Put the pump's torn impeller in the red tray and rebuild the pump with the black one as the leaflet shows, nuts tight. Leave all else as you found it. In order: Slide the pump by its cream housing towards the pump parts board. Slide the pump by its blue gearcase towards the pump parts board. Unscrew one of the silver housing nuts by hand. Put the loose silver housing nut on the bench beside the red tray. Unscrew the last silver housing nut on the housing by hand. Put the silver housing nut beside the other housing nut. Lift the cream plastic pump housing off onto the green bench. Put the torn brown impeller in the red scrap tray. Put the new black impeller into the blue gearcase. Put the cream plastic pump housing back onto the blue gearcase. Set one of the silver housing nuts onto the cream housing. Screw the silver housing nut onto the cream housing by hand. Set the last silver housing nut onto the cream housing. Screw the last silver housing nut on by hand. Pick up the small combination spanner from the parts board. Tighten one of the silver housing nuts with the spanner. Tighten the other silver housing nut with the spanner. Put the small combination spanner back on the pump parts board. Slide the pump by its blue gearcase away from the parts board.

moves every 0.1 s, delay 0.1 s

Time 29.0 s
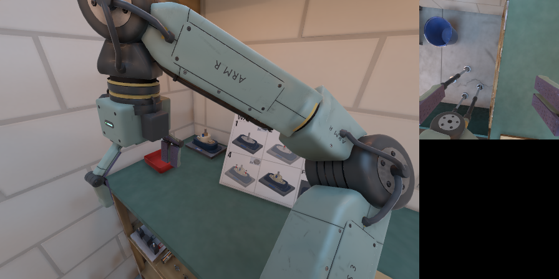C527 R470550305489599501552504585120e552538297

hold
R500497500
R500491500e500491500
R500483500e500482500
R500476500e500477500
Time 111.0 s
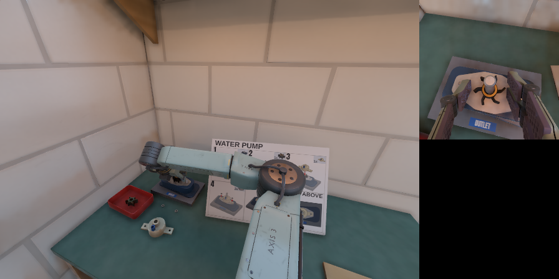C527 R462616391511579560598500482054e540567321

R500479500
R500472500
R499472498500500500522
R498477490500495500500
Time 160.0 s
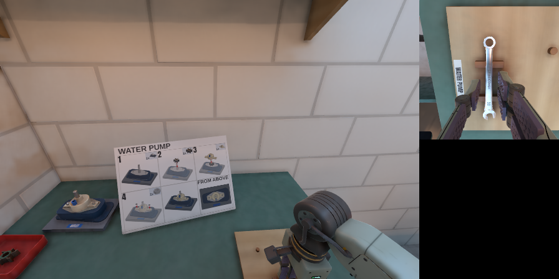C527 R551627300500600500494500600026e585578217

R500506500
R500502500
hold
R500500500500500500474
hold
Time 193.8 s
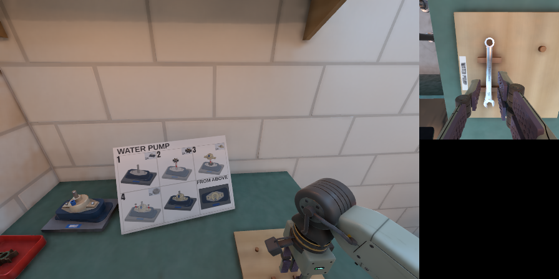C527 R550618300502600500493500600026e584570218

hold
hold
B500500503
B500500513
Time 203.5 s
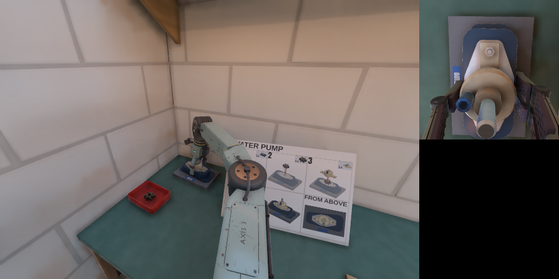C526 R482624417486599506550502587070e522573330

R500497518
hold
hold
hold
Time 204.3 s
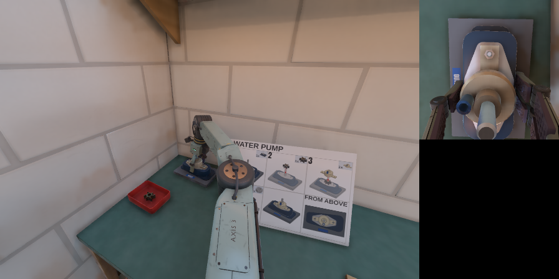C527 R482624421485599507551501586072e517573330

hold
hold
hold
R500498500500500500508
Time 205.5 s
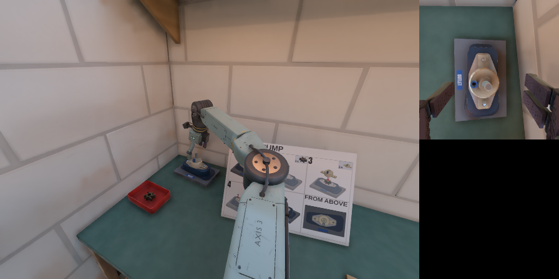C527 R482597419485592536555477580103e538556318

R505480446510521500500e544492468
R506484440508523500500e535501475
R506488437505523499500e526506482
R506490436503523499500e518503486
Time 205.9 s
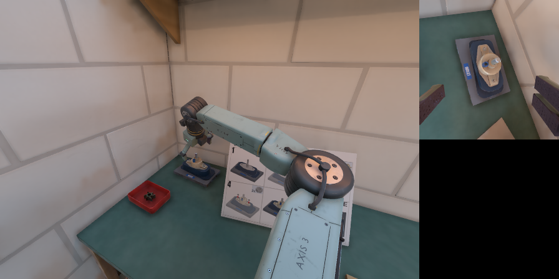C527 R485589396499585553576466556120e555555307

R506493447500519499500e509495489
R505495459499514499500
R503498476499508499500
hold
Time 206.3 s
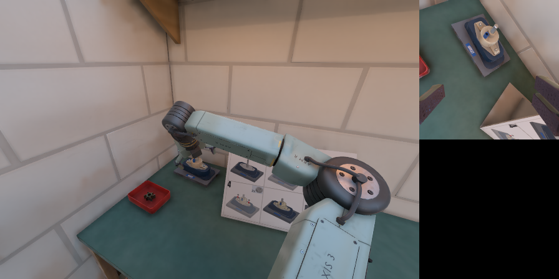C527 R487586377512583554586464536120e558553303

R500501499498501500500
hold
hold
hold
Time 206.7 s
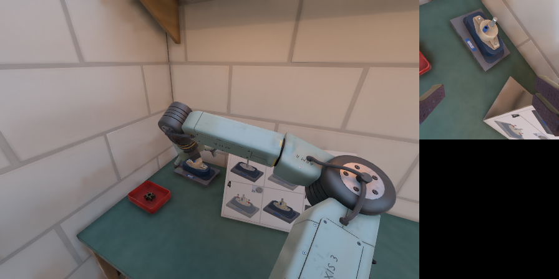C527 R487586375514584553587464534120e558552302

hold
hold
hold
hold
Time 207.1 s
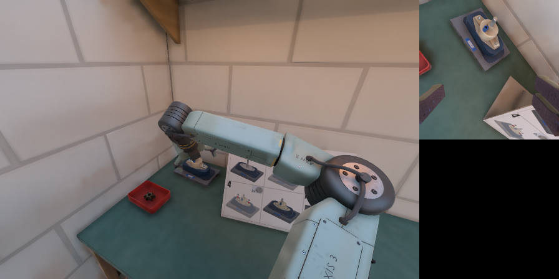C527 R487586375514584552587465534120e558552302

hold
hold
hold
hold
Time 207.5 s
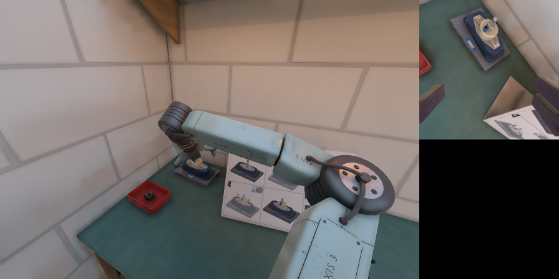C527 R487586375514584552587465534120e558552302

done
